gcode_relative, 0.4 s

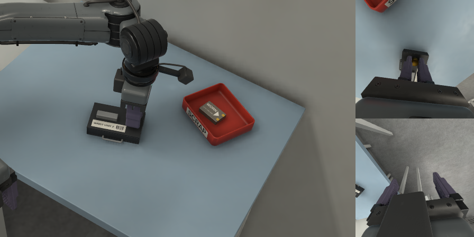R 386 69 148, 0 0 -100, 0 -100 0, 94. L 351 461 44, 0 0 -100, 52 -86 0, 18. Base. Camera 835 -160 975, -34 56 -76, 75 64 13

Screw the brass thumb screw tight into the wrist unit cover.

T2 G91 G1 X0.5 Y-0.3 Z-0.1 A0.0 B0.0 C-7.6 S28.5
